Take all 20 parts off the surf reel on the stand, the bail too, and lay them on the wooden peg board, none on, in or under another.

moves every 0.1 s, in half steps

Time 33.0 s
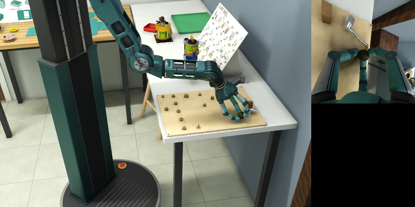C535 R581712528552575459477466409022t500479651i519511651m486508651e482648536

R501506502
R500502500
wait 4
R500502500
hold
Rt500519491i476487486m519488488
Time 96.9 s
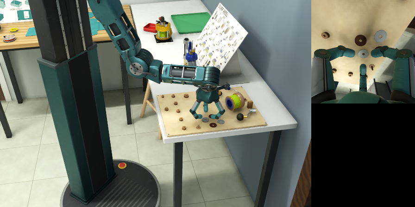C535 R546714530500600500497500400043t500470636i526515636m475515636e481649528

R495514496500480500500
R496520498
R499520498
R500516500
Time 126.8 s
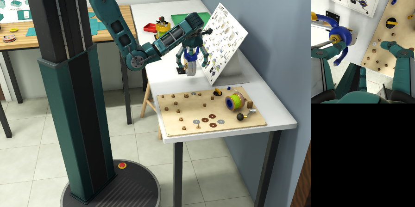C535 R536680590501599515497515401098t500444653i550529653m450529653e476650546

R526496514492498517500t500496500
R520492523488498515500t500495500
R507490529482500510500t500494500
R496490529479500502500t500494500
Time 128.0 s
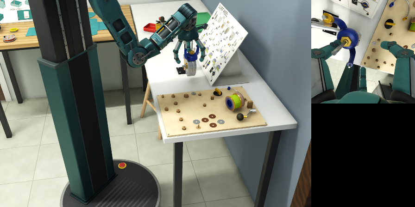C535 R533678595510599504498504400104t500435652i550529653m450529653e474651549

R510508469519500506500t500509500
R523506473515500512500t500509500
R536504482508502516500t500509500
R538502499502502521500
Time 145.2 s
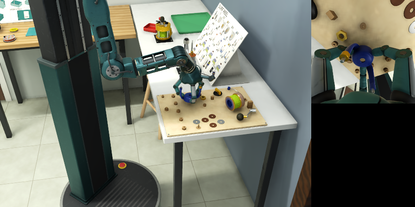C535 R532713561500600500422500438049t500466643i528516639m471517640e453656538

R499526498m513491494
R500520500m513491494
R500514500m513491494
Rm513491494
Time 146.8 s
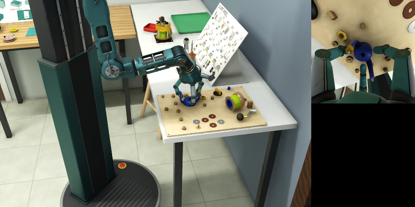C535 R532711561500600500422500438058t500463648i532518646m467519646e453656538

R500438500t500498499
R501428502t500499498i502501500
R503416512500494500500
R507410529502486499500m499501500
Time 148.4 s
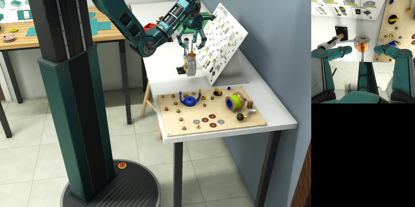C535 R537671609500600500471500404061t500461646i534519646m466520646e483644560

R497550499
R501544497
R502538499
R500532500
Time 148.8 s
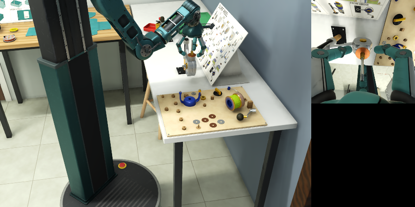C535 R537680608500600500472500404061t500461646i534519646m466520646e480646558

R500524500
R500518500
R499510498
hold
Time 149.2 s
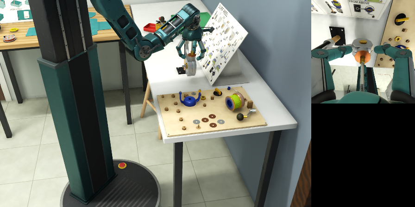C535 R537684608500600500471500404061t500461646i534519646m466520646e479647558

R500500500
hold
Rt500502497i498499496m502499496
Rt500505493i496498493m504498493
Rm504498493
Ri496498494m504498494
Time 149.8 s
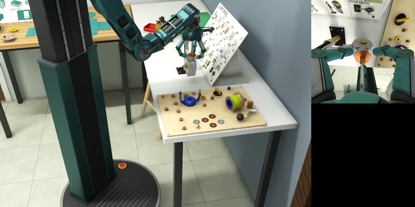C535 R537684608500600500471500404053t500466640i530517640m470517640e479647558

Rt500501498i496498496m504498496
Rt500501498i496498498m504498498
Rt500502497i496498499m504498499
Rt500503498i496497500m504497500
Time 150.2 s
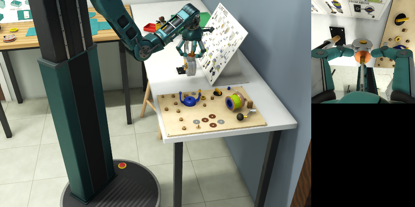C535 R537684608500600500471500404044t500468637i525514636m475515636e479647558

Rt500504499i496497500m504498500
Ri496498500m504498500
Rt500503500i496497500m504498500
Rt500506500i496497500m504498500
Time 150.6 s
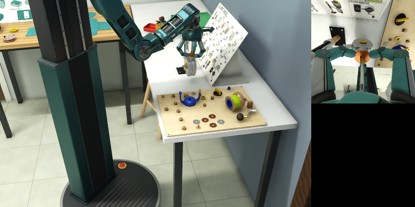C535 R537684608500600500471500404036t500471636i521512637m478513637e479647558

Rt500505500i500500499m499500500
Rt500499500i499500499m501499499
Rt500501498i496498497m504498497
Rt500502498i494496497m506497497
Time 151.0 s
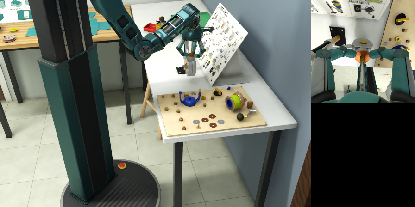C535 R537684608500600500471500404034t500473636i521512636m479512636e479647558

hold
Rm505497498
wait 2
R500492500
R500480500
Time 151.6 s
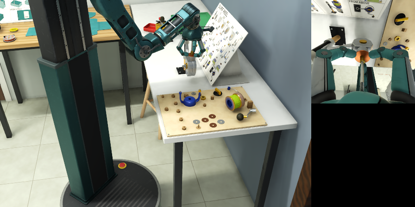C535 R537682608500600500471500404034t500473636i521512636m479512637e479647558

R500468500
R500462500
R500452500t500503499m506496497
R500442500t500504498i493496496m507496496
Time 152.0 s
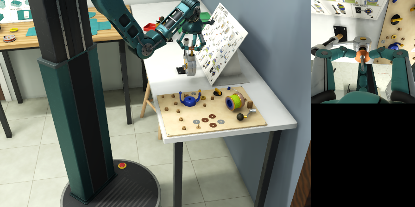C535 R537675608500600500471500404034t500473636i521512636m479512637e481646559

R500436500m508495496
R500434500t500505498i492495496m508495495
R496440493500498500500i491495495m509495494
R490450482502496499500t500503498i494496497m507496496
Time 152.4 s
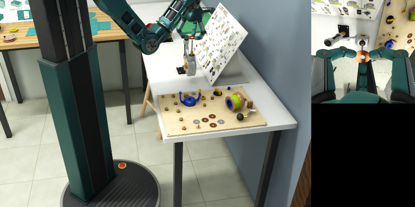C535 R536660607501600501472501404033t500473636i520512636m479512637e486642562

R479472461502492499500
R468498439500490500500
R459528426499488503500t500504498i493496496
R459548422498488501500t500505498i492495496m508495495
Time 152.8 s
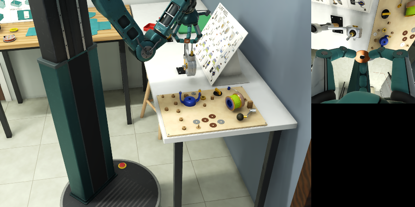C535 R529662594501600501480501402033t500473636i520512636m479512637e482646555

R457564423497488502500
R458572427497490502500i491495495
R460572430498492501500t500505497m509495494
R461572435498494501500
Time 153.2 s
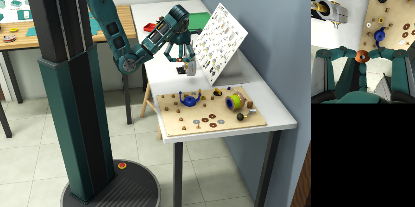C535 R520677578500600500487500401033t500473636i520512637m479512637e467654544

R462568441498496501500
R465566444500496500500
R468562449499496498500
R470560455
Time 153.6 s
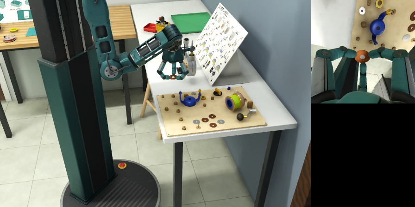C535 R513689568500600500489500401033t500473636i520512637m479512637e452656537

R473558460499498498500
R476558465499496498500
R484556472500496500500
R488554479500496500500
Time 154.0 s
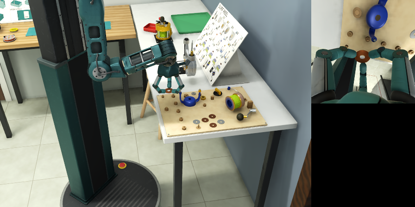C535 R508702561501600500492500400033t500473636i520512637m479512637e442656536

R493550486500494500500
R496546491500494500500
R499540496499494503500
R501536497
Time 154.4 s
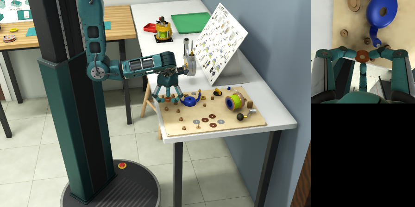C535 R507713558500600500496500400033t500473636i520512637m479512637e441656536

R502532499500498500500
R500526500
R498520501
R500514500
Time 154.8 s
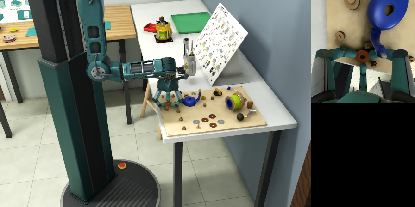C535 R507718558500600500497500400033t500473636i520512637m479512637e441656536

R499508498
hold
R500500500t500503498i494496496m506496496
Rm506496496
Rt500503499i495497497m505497497
Rt500501500i498499499m502499499
R500498500t500499500i501500500m499500500
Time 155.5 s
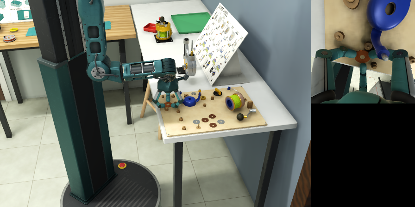C535 R507719558500600500497500400033t500473636i520512637m479512636e441656536

Rt500498500i501501500m499501500
R500496500t500498500i502501500m498501500
R500488500t500497500i505503500m496502500
R503478501t500499500
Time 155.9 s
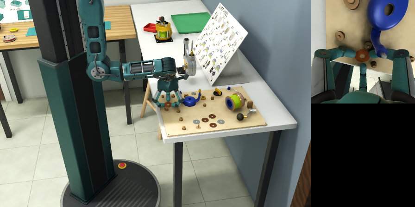C535 R507718558500600500497500400038t500471636i522513637m477513636e441656536

R514470500499502498500
R528464498498502494500
R544464497499504491500
R558466497498506489500
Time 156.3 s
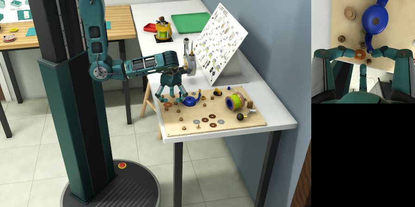C535 R513710558504600499495499400042t500470636i526515637m475515636e444656536

R568460497497508488500
R575454497495510486500
R585444500494514485500
R590436504496516483500
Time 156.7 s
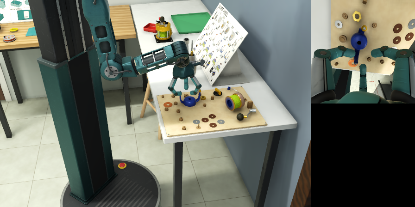C535 R529701557514599495487497401043t500470636i526515637m475515636e455656537

R589428510498516487500
R583426516499518488500
R580422525502522489500
R575420536503522491500
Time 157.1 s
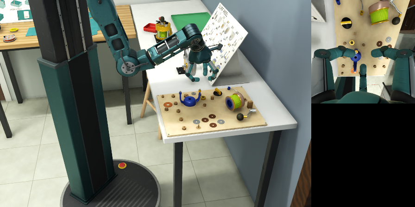C535 R548684560522597492473498404043t500470636i526515637m475515636e470653540

R567418549505522494500
R553420561509522496500
R535428576512518499500
R515440589511512502500
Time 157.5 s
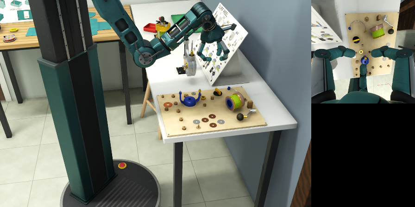C535 R560667573523597495458505409043t500470636i526515637m475515636e485647546

R490462592510504508500
R469480589508498512500
R454496582505494514500
R447508572503492515500
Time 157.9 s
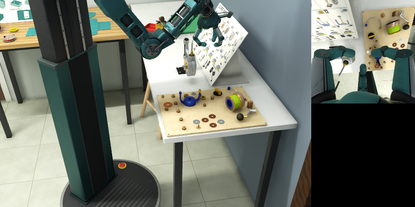C535 R555662593515599500457506410043t500470636i526515637m475515636e488643555

R446516559503490515500
R444518550500490514500
R446520542499490513500
R451522535499492513500
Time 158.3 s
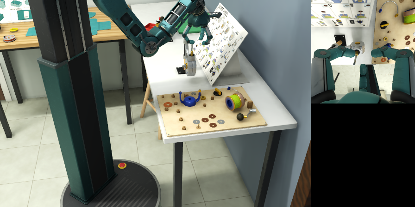C535 R543666604505600500463502407043t500470636i526515637m475515636e485644559

R464532525500494510500
R477540516499496506500
R490542507
R498540501
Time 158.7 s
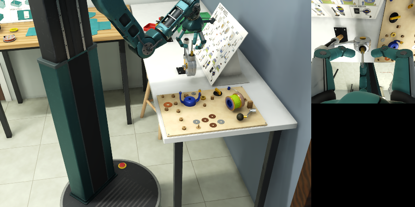C535 R537674608500600499466499406043t500470636i526515637m475515636e482645560

R499536498
R499530498
R500522500
R500518500
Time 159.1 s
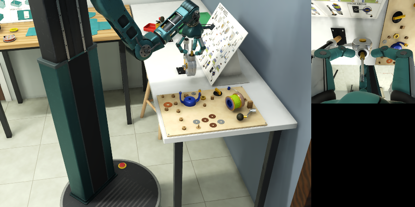C535 R537680608500600500466500406043t500470636i526515637m475515636e479647558

R500510500
hold
hold
Rt500505500i497498500m502499500
Rt500507500i495497500m504497500
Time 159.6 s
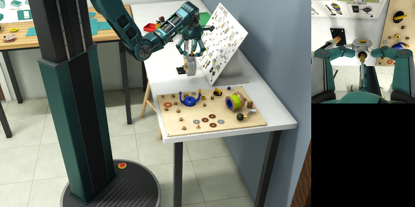C535 R537682608500600500466500406041t500471636i525515637m475515636e479647558

hold
Ri495497500m504497500
Rt500502500i495497500m504497500
Rt500502500m504497500
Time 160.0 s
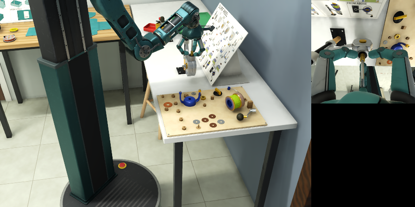C535 R537682608500600500466500406029t500477636i519511637m480512637e479647558

Rt500503500i495497500m504497500
Rt500503500i495497500m504497500
Rt500504500i495497500m504497500
Rt500504500i495497500m504497500
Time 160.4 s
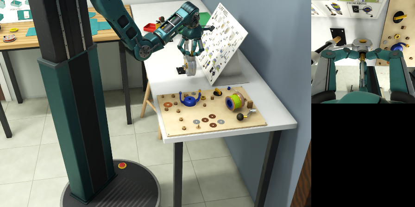C535 R537682608500600500466500406018t500481637i514508637m485509637e479647558

Rt500504500i495497500m504497500
Rt500504500i495497500m504497500
Rt500504500i495497500m505497500
Rt500505500i500500499m500500499
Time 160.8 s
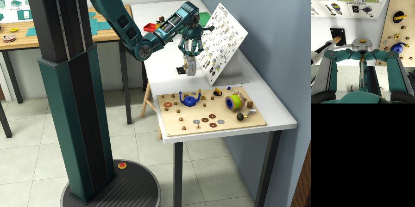C535 R537682608500600500466500406009t500485637i509505637m488507637e479647558

Rt500502498i496498496m504498497
Rt500505495i491495492m509495493
Rt500508493i486492489m514492489
Rt500509493i486492489m514492489
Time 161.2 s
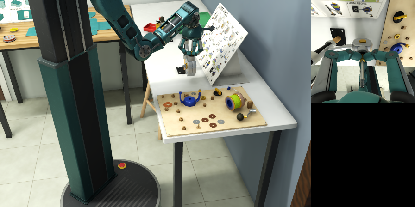C535 R537682608500600500466500406007t500487636i508505636m489506636e479647558

Rt500508494
hold
hold
R500488500
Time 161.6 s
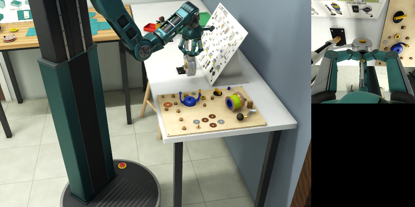C535 R537682608500600500466500406007t500487636i508505636m489506636e479647558

R500474500
R500460500
R500448500
R501436502
